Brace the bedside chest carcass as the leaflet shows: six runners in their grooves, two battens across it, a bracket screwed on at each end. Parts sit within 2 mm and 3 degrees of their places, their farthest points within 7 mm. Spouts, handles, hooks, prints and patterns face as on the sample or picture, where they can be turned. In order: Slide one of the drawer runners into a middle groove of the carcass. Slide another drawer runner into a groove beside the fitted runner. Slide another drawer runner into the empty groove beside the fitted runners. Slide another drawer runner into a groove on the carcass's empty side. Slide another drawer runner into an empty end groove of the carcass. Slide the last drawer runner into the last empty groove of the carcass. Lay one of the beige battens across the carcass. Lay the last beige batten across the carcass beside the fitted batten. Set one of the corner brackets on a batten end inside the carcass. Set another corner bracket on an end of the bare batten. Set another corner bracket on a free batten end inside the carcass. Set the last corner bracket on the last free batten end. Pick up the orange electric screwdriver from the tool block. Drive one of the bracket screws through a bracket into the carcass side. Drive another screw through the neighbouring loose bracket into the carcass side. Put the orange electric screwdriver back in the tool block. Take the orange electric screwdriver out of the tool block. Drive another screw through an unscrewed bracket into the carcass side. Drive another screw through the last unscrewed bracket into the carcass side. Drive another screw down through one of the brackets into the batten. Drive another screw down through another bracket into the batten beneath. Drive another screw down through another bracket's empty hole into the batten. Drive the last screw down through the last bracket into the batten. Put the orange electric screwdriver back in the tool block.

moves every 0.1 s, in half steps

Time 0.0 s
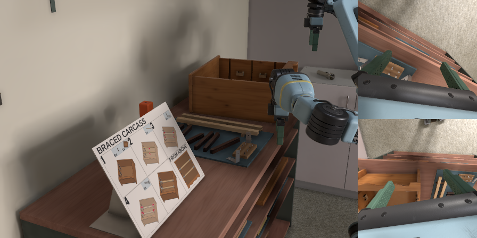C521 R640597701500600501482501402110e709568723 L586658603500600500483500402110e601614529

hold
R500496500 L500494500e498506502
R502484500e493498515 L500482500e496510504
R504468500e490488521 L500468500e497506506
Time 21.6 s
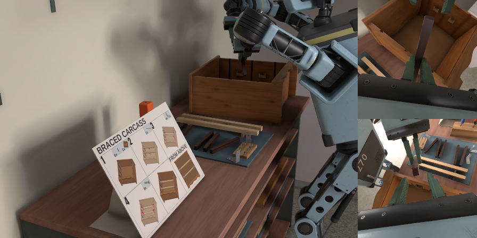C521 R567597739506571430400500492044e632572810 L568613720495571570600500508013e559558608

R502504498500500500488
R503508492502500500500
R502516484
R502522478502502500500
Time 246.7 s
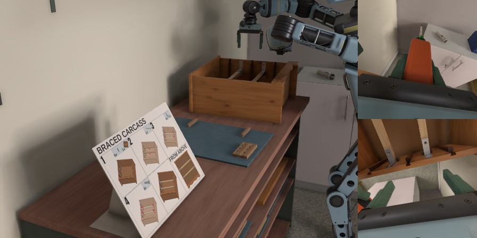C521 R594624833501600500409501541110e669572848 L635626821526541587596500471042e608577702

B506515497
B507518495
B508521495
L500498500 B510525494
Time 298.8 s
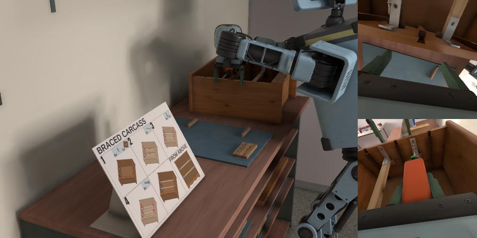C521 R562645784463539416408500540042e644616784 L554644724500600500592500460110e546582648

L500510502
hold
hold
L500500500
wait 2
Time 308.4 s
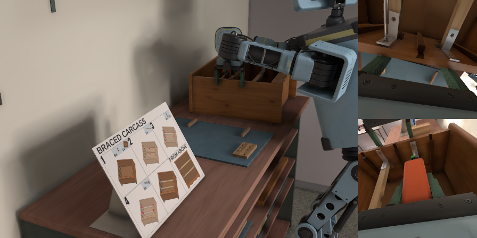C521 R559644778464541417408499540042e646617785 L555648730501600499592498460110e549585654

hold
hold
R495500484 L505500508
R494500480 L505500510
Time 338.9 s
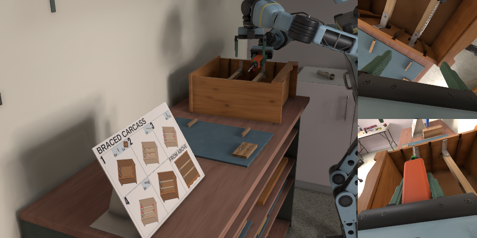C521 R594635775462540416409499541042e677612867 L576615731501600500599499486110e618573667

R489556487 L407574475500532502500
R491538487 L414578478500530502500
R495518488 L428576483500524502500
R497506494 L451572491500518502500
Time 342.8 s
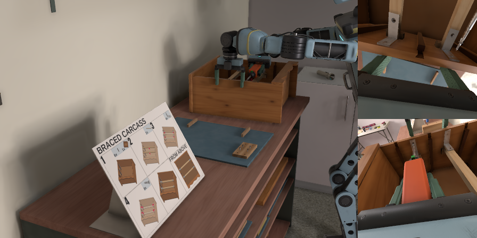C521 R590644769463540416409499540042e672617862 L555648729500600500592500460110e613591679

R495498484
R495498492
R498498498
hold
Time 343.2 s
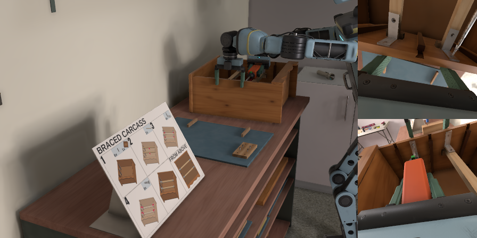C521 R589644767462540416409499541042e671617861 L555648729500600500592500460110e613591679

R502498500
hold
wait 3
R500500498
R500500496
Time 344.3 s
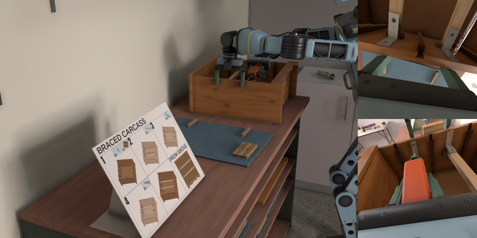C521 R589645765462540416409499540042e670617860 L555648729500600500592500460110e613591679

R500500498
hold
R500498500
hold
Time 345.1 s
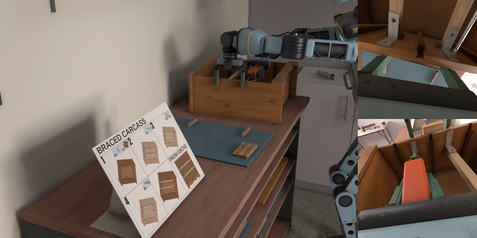C521 R589645765462540416409499541042e669617860 L555648729500600500592500460110e613591679

R501500494
hold
R499498494
hold
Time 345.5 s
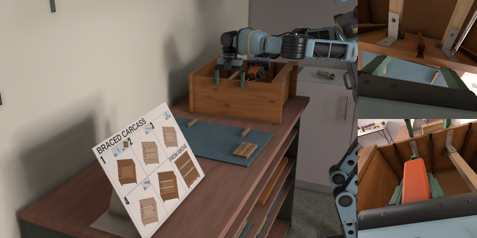C521 R589645765462540416409499541042e669617860 L555648729500600500592500460110e613591679

R499498492
hold
hold
hold
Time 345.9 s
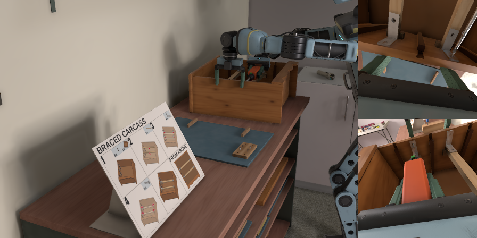C521 R589645765462540417409499541042e669617859 L555648729500600500592500460110e613591679

hold
hold
hold
R497498494498500500500
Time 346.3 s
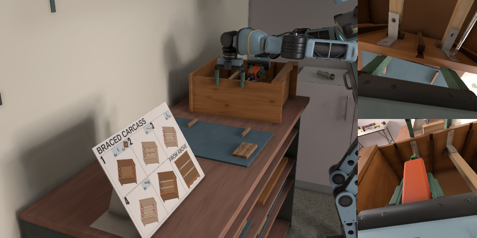C521 R589645765463540416408499540042e669617859 L555648729500600500592500460110e613591679

R498498496
R500498500
R500498504
hold
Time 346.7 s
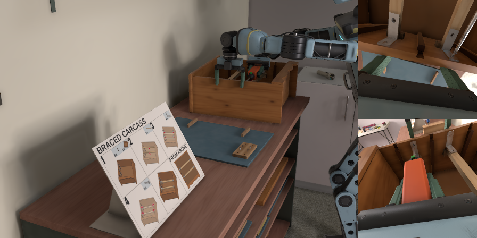C521 R589645765463539416408499540042e670618860 L555648729500600500592500460110e613591679

hold
hold
hold
hold
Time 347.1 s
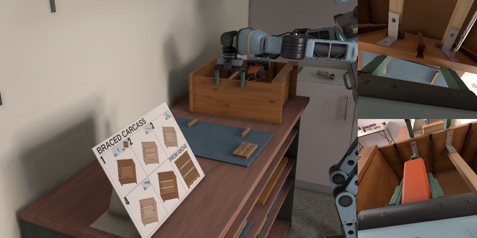C521 R589645765463539416408499540042e670618860 L555648729500600500592500460110e613591679

R500498500
hold
R500498498
R500500496
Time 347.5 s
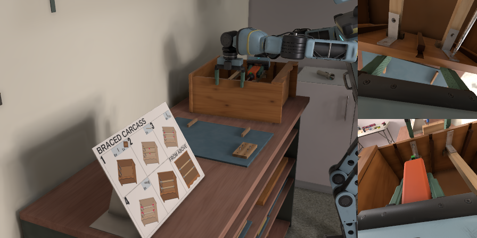C521 R589645765463539416408499540042e669618859 L555648729500600500592500460110e613591679

R501500494
hold
R499498494
hold
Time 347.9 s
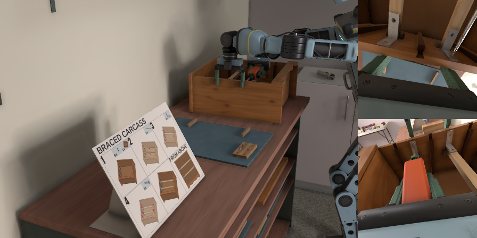C521 R589645765463540416409499540042e669618859 L555648729500600500592500460110e613591679

hold
hold
hold
hold
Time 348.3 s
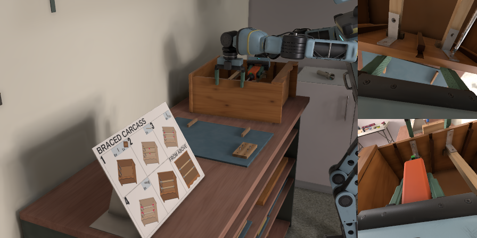C521 R589645765463540416409499540042e669618859 L555648729500600500592500460110e613591679

hold
hold
hold
R499496492
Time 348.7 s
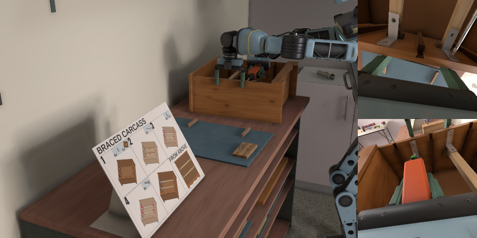C521 R589645765463540416408499540042e669618859 L555648729500600500592500460110e613591679

hold
hold
R497498490
hold
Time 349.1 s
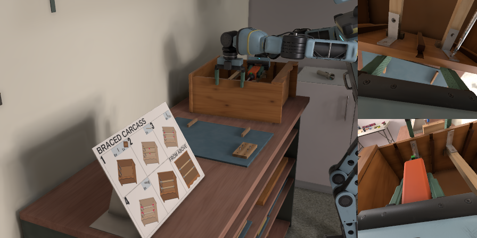C521 R589645765463540416408499540042e669618859 L555648729500600500592500460110e613591679

hold
hold
hold
R499498490
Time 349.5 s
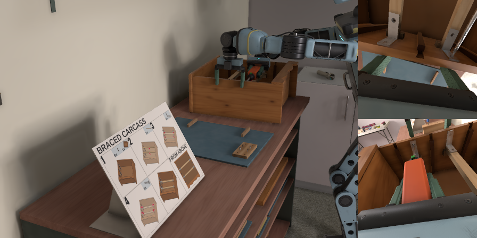C521 R589645765463540416408499540042e669618859 L555648729500600500592500460110e613591679

hold
hold
hold
hold
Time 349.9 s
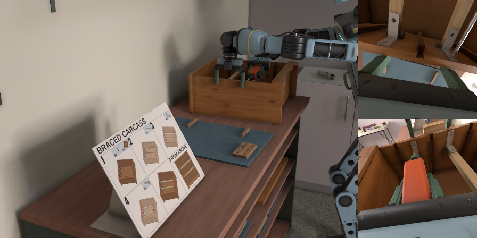C521 R589645765463540416408499540042e669618859 L555648729500600500592500460110e613591679

R497498490
R497498488
hold
hold
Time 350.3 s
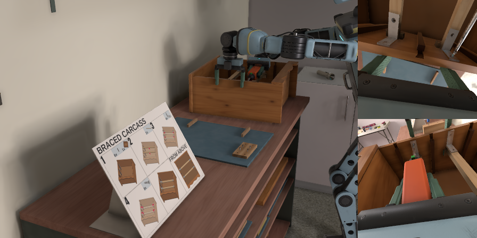C521 R589645765463539416408499540042e669618859 L555648729500600500592500460110e613591679

R497498486
R497498486
hold
hold
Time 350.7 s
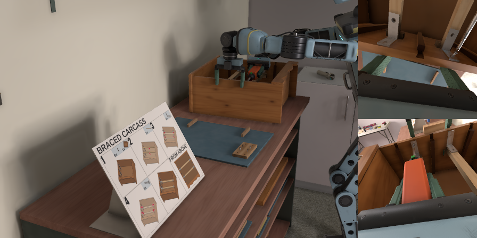C521 R589645765463539416408499540042e669618859 L555648729500600499592500460110e613591679

hold
hold
hold
hold
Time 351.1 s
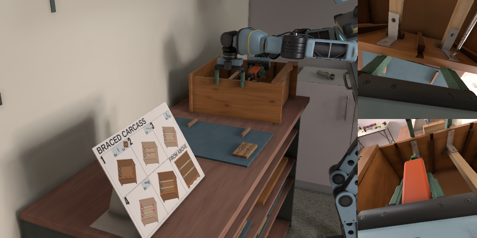C521 R589645765463539416408499540042e669618859 L555648729500600499592500460110e613591679

hold
hold
hold
hold
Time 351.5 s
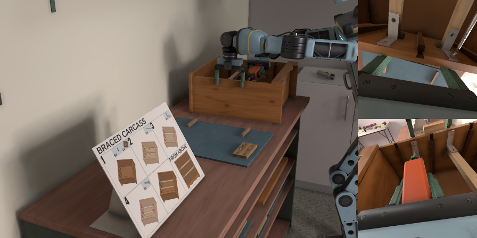C521 R589645765463539416408499540042e669618859 L555648729500600499592500460110e613591679

hold
R495498494e494490499
R496496502e500492502
R496496504
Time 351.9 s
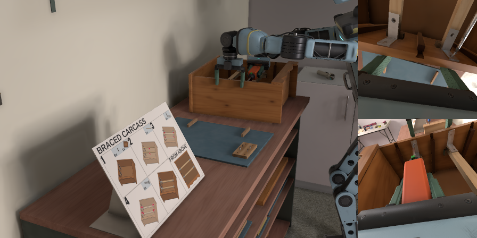C521 R589645765464540416408499539042e669617860 L555648729500600500592500460110e613591679

hold
hold
R500498500
hold
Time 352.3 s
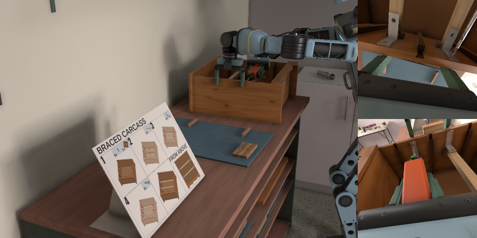C521 R589645765463539416408499540042e670617860 L555648729500600500592500460110e613591679

hold
R500498500
R500498498
hold
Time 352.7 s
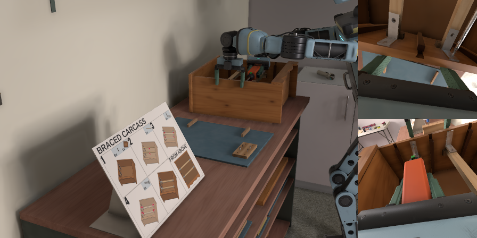C521 R589645765463539416408499540042e669617860 L555648729500600500592500460110e613591679

R500498496
R499498494
R499498492
hold
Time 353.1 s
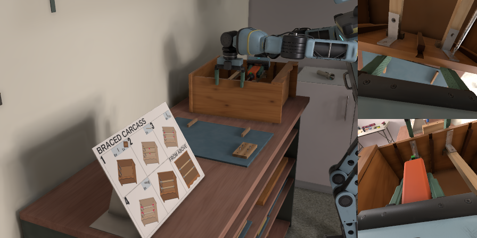C521 R589645765463540416408499540042e669617860 L555648729500600500592500460110e613591679

R499498492
hold
R499498490
R499498494
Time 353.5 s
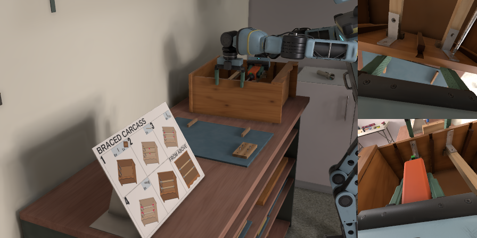C521 R589645765463540416409499540042e669617859 L555648729500600500592500460110e613591679

hold
hold
hold
hold
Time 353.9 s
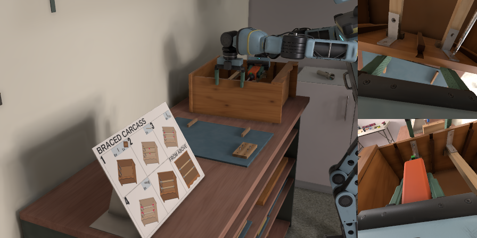C521 R589645765463540416408499540042e669617859 L555648729500600500592500460110e613591679

hold
hold
hold
hold
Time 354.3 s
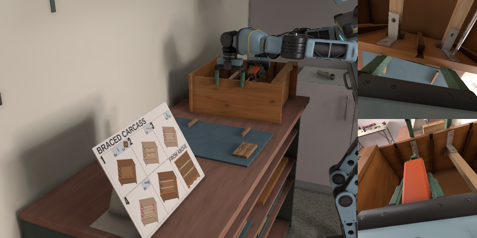C521 R589645765463540416408499540042e669617859 L555648729500600500592500460110e613591679

hold
R497498492
hold
hold
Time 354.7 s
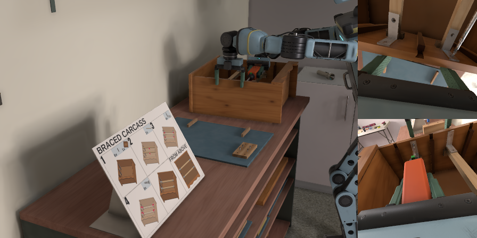C521 R589645765463540416408499540042e669617859 L555648729500600500592500460110e613591679

hold
hold
hold
hold
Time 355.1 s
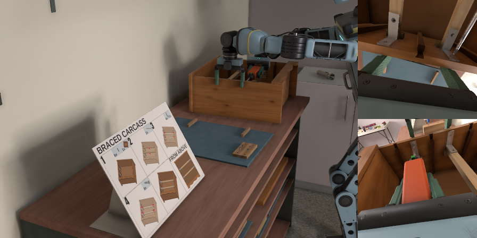C521 R589645765463540416408499540042e669617859 L555648729500600500592500460110e613591679

hold
hold
hold
R499498490
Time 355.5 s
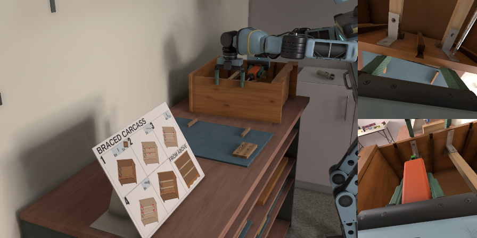C521 R589645765463540416408499540042e669617859 L555648729500600500592500460110e613591679

hold
R497498490
hold
hold
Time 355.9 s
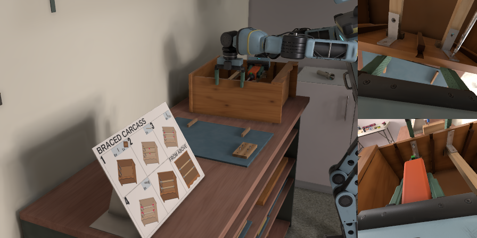C521 R589645765463540416408499540042e669617859 L555648729500600500592500460110e613591679

hold
hold
hold
hold
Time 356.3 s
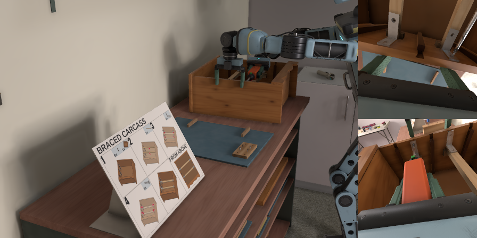C521 R589645765463540416408499540042e669617859 L555648729500600500592500460110e613591679

hold
hold
hold
hold
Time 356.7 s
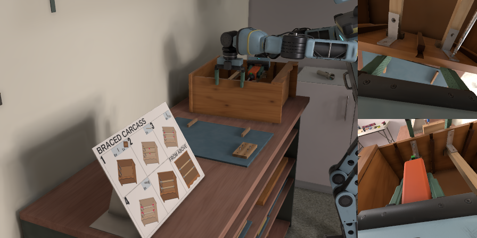C521 R589645765463540416408499540042e669617859 L555648729500600500592500460110e613591679

hold
R497500488 L505500510
R496500484 L505500514
R496498482 L508500517
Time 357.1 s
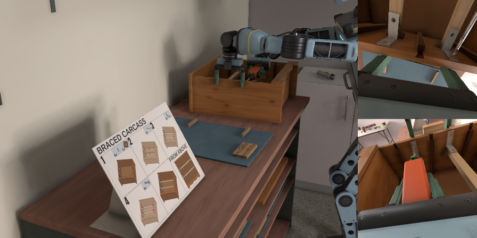C521 R589645765463539416408499540042e669617859 L555648729499600499592500460110e613591679

R496498478 L510500521
L510500523
R500500500500500500500 L500500500500500500500
hold
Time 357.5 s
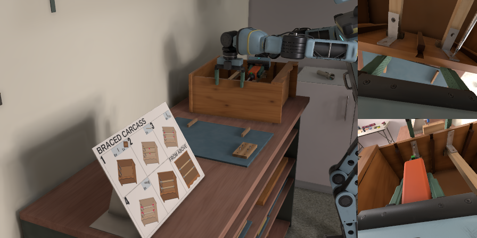C521 R589645765463539416408499540042e669617860 L555648729499600499591500459110e613591679

R500500496
hold
L500500500
hold
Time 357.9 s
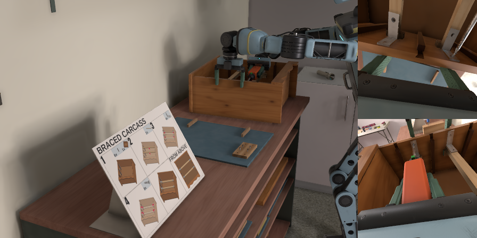C521 R589645765462539416408499540042e669617860 L555648729499600499592500460110e613591679

hold
hold
hold
hold
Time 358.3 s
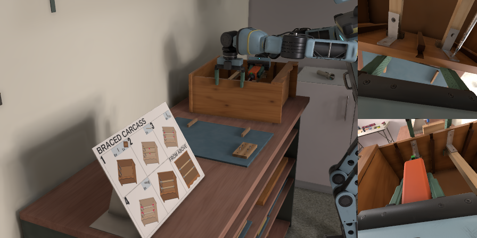C521 R589645765463539416408499540042e669617860 L555648729499600499592500460110e613591679

hold
hold
hold
hold
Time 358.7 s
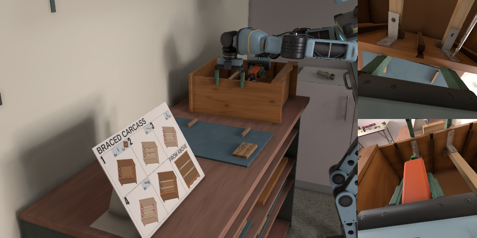C521 R589645765463539416408499540042e669617860 L555648729499600499592500460110e613591679

hold
hold
hold
hold
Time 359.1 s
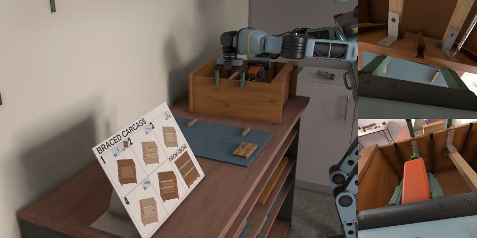C521 R589645765463539416408499540042e669617860 L555648729499600499592500460110e613591679

hold
hold
hold
hold
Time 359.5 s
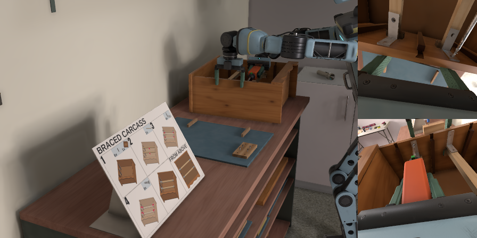C521 R589645765463539416408499540042e669617860 L555648729499600499592500460110e613591679

hold
hold
hold
hold
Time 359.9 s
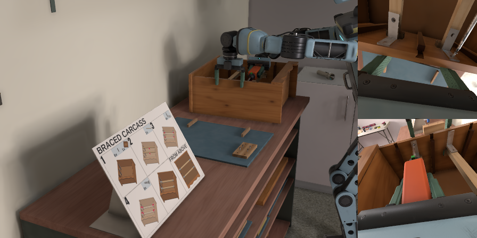C521 R589645765463539416408499540042e669617860 L555648729499600499592500460110e613591679

hold
hold
hold
hold
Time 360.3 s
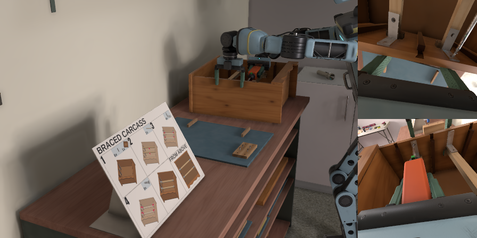C521 R589645765463539416408499540042e669617860 L555648729499600499592500460110e613591679

hold
hold
hold
hold
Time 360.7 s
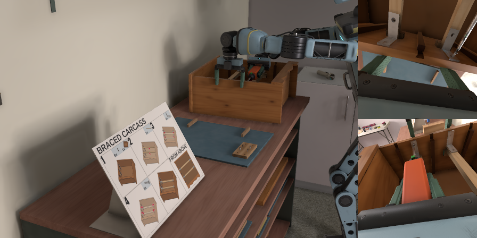C521 R589645765463539416408499540042e669617860 L555648729499600499592500460110e613591679

hold
hold
hold
hold
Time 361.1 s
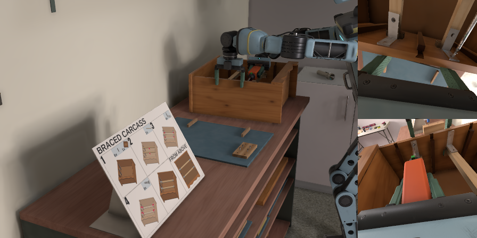C521 R589645765463539416408499540042e669617860 L555648729499600499592500460110e613591679

hold
hold
R498498496
hold
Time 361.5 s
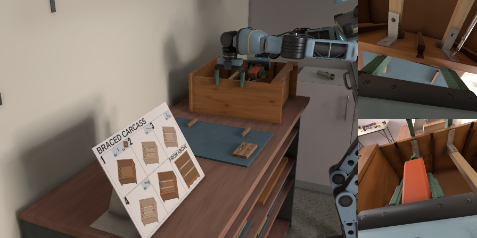C521 R589645765463540416408499540042e669617860 L555648729499600499592500460110e613591679

hold
hold
hold
hold
